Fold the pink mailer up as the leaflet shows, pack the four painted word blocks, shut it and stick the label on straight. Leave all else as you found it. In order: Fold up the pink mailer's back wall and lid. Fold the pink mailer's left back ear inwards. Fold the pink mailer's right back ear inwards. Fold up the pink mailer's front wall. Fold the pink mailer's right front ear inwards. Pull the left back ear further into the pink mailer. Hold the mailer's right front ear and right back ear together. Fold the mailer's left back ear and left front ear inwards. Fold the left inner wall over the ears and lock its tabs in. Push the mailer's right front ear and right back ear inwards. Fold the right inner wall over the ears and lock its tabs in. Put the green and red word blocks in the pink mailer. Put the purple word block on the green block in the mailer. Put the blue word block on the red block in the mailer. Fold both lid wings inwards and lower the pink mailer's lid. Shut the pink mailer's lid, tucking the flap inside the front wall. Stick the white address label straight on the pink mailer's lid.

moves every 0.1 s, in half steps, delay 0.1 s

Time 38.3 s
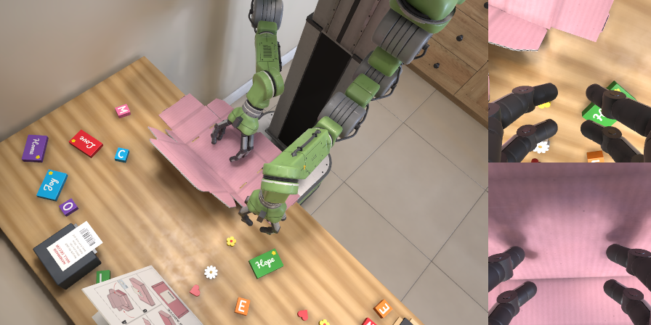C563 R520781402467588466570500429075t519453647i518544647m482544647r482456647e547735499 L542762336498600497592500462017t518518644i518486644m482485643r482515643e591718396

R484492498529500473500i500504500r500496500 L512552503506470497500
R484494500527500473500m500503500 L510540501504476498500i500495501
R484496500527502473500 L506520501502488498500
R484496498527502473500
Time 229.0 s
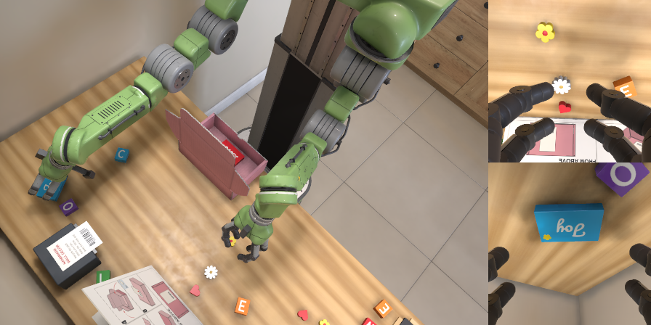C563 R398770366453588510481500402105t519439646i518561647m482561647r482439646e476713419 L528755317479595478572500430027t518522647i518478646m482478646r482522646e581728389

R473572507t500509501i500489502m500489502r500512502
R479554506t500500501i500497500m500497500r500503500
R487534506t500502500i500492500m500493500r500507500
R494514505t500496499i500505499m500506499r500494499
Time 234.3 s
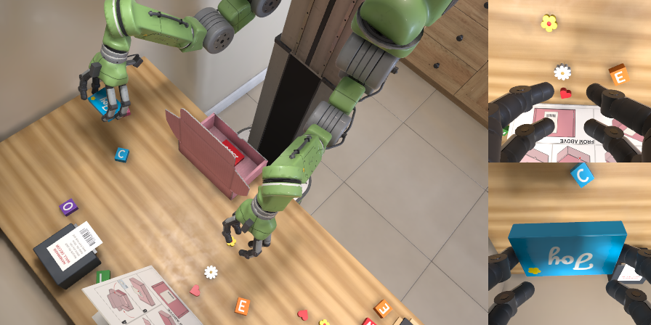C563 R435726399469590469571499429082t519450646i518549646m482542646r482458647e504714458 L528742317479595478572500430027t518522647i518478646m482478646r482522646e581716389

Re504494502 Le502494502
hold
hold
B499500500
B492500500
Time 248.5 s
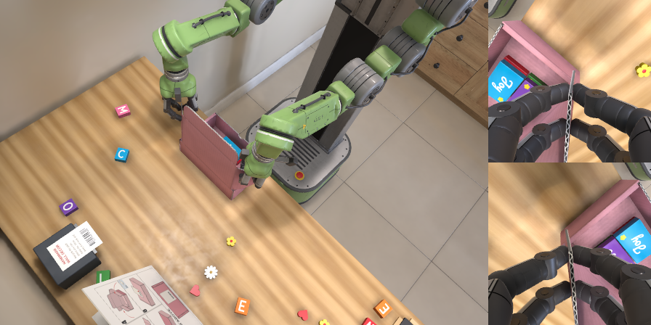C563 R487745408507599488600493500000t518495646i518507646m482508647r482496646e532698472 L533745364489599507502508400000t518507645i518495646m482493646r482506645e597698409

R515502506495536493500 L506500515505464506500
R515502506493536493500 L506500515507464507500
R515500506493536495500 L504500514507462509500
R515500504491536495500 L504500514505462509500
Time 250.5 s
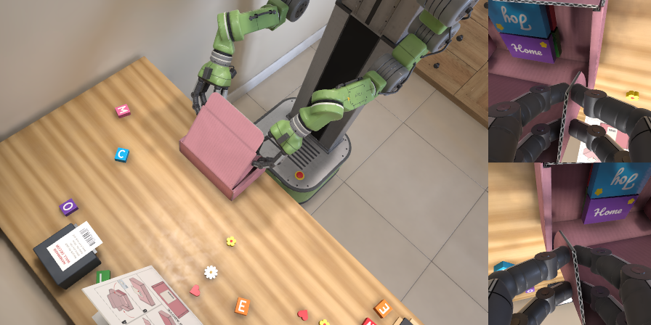C563 R502756416474571435578476442000t518495645i518508646m482509647r482496646e568730513 L541756380437572471561523425000t518506645i518494646m482493646r482505645e638729446

R516538518471500527500 L516536518473500529500
R516540516473500527500 L516538516473500529500
R512538515475500525500 L511536511473500527500
R505526506482502516500 L502522498482502518500
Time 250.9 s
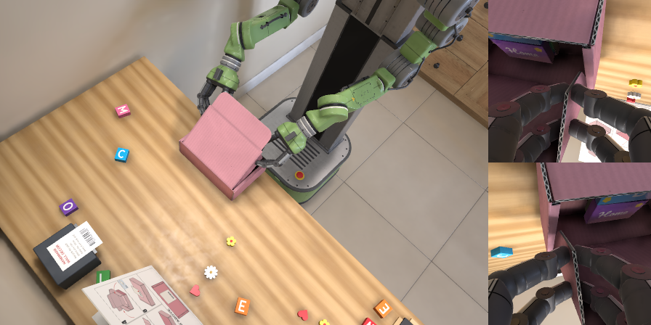C563 R505762419462552423582480447000t518495645i518508646m482509647r482496646e579735525 L543763383425552459557519420000t518506645i518494646m482493646r482505645e651734456

R497512494493506507500t500516492i500473484m500472484r500523486 L492508485493504509500
Rt500505498i500490496m500489496r500508496 L490500485
R498502496t500499500i500501500m500499500r500499500
Rt500499500m500501500r500499500
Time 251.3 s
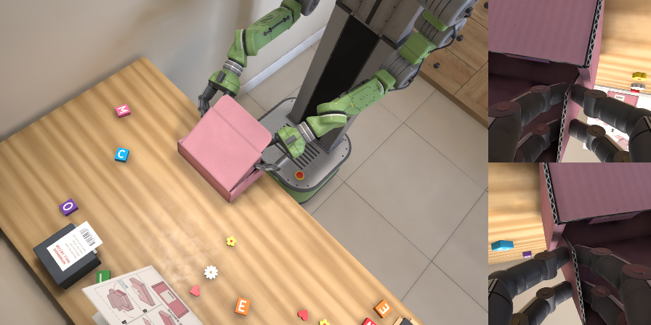C563 R504763418459548423581481445000t518493646i518509647m482511648r482496646e579736526 L542764381423548459555519419000t518506645i518494646m482493646r482505645e650735455

Rt500499499i500501499r500498500
Rt500498500i500502500m500501499r500498500 Lt500480489m500536475
Rt500494500i500505500m500503499r500492500
Rt500491500i500506500m500505498r500491500 L500498500
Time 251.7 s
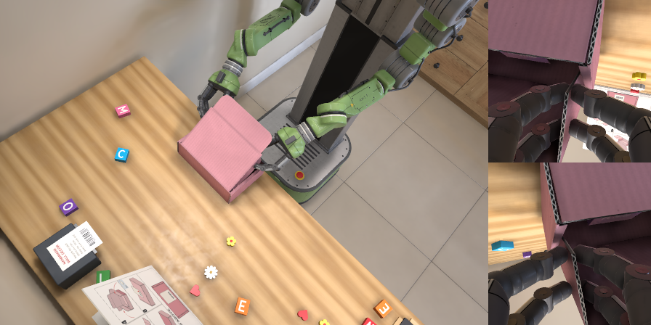C563 R504764418459548423581481445006t518490646i518512647m482514647r482492646e579736526 L542764381423548459555519419000t518506645i518494646m482493646r482505645e650735455

Rt500494501m500503499r500492501
hold
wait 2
Rr500499500
hold
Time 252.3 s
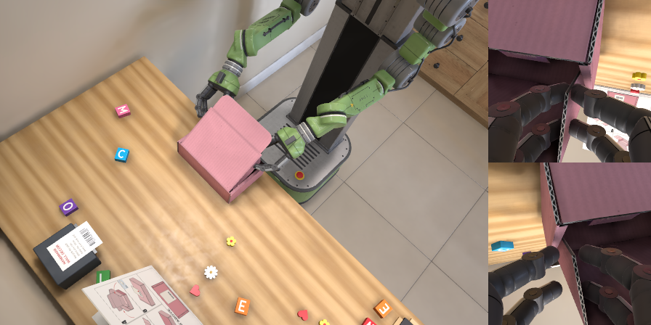C563 R504764418459548423581481445016t518484647i518516646m482516646r482484647e579736526 L542764380423548459555519419000t518506645i518494646m482493646r482505645e650735455

R500500500 L500500502m500536474r500473483
R500500498 L500502500
hold
hold
L500500502
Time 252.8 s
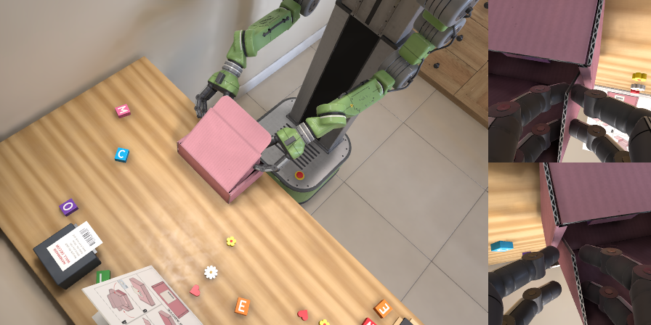C563 R504764418459548423581481445016t518484647i518516646m482516646r482484647e579736525 L542764380423548459555519419000t518506645i518494646m482493646r482506645e650735455

hold
R511492511500498502500
R527484525503496508500
R537478538503496508500
R537474542
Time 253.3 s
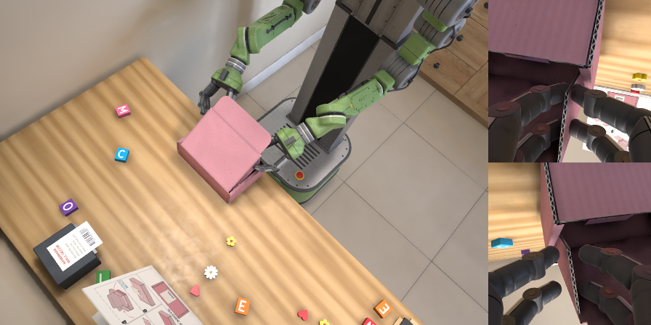C563 R508761422459548422583485446016t518484647i518516646m482516646r482484647e583735530 L541764380423548459555519419000t518506645i518494646m482493646r482506645e650735455

R523478542502506504500
R499484542507516509500
R471490550512522513500
R444494561514526513500 Li500534478m500536473
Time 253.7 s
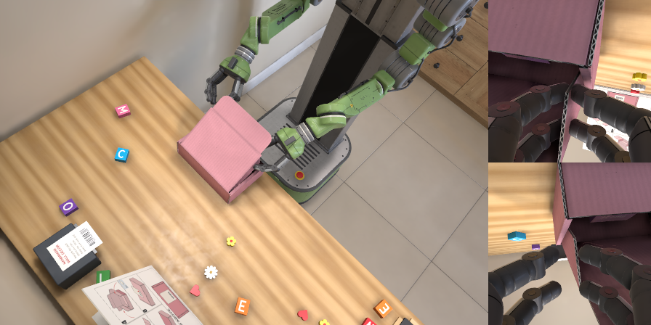C563 R507758433447549431577494437016t518484647i518516646m482516646r482484647e587733536 L542764380423548459555519419000t518506645i518494646m482493646r482506645e650735455

R448494554514518517500t500494500i500505500m500505500r500494500
R475488531516502520500i500506500
R501486510521488524500m500505500
R508486503523482524500
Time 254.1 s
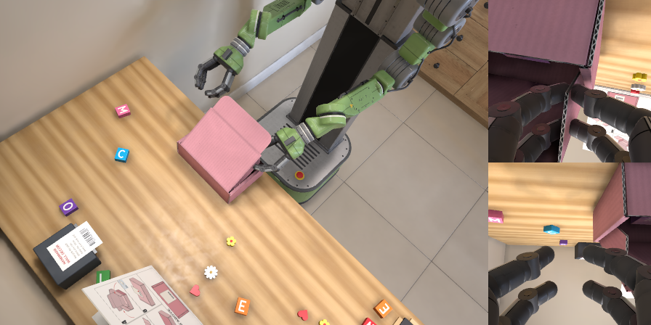C563 R502756439440549436576510436027t518478647i518521646m482521646r482479647e589732537 L542764380423548459555519419000t518506645i518494646m482493646r482506645e650735455

R510486503523482524500
R510484503523480522500
R510486503523480522500
R508484501521480522500
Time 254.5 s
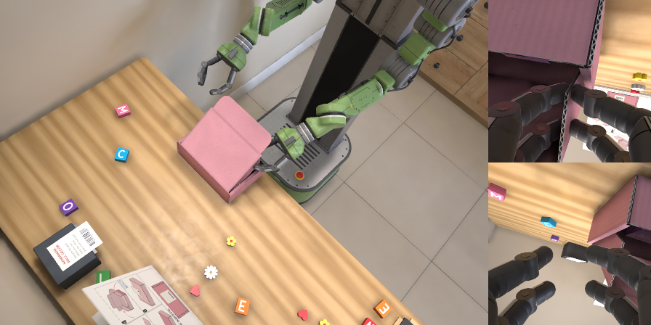C563 R504753439442550436581535453028t518478647i518522646m482522646r482478647e589731538 L542764380423548459555519419000t518506645i518494646m482493646r482506645e650735455

R510484501521480524500
R510486503521482524500
R510486503521482522500
R510484503521480522500 Lt501481490i500534477r500473484
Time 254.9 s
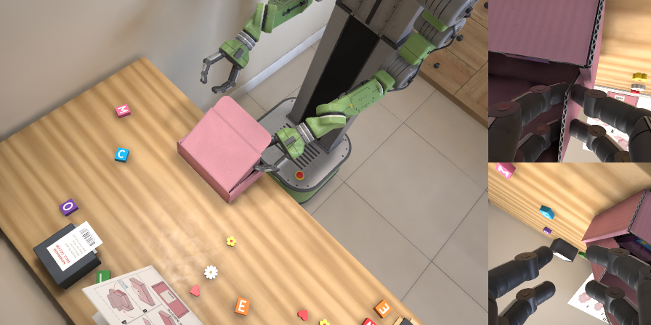C563 R506750440442550436579554471028t518478647i518522646m482522646r482478647e590731539 L542764380423548459555519419000t518506645i518494646m482493646r482506645e650735455

R510484503523480524500
R510484503523480524500
R510486501521482522500
R510486501521482522500
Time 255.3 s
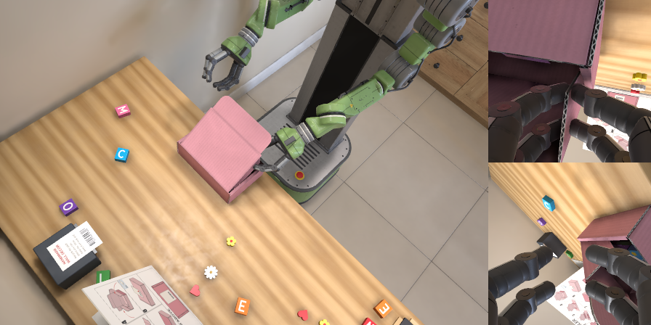C563 R507747440443551436572568490028t518478647i518522646m482522646r482478647e590730540 L542764380423548459555519419000t519507645i518494646m482493646r482506645e650735455

R510486503521480522500
R510484503521480522500
R510484501523480522500 Lm500537472
R512484499523482524500
